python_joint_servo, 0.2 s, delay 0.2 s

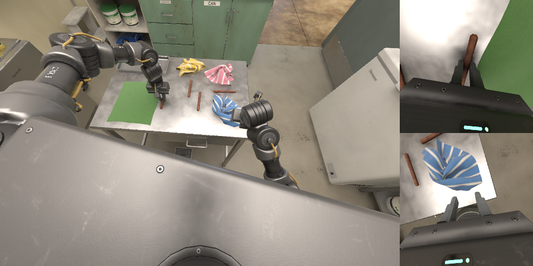R joints 16 3 -37 120 1 -108 31, 472 -73 970, 42 7 -90, 10 -99 -3, 40. L joints 74 38 -104 69 -63 -4 134, 560 376 855, 0 0 -100, -20 98 0, 16. Torso joints 857. Base. Head 16 65. Camera 108 17 1530, 40 11 -91, 27 -96 0
right.servo_j([0.273, 0.060, -0.645, 2.092, 0.026, -1.883, 0.549])
right.gripper.move(0.040)
left.servo_j([1.294, 0.657, -1.823, 1.204, -1.103, -0.063, 2.338])
left.gripper.move(0.016)
torso.move(0.857)
base.move(0.000, 0.000, 0.000)
head.move(0.277, 1.141)

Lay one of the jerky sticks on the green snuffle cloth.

right.servo_j([0.273, 0.061, -0.646, 2.093, 0.026, -1.883, 0.550])
left.servo_j([1.320, 0.675, -1.825, 1.238, -1.121, -0.059, 2.300])
left.gripper.move(0.013)
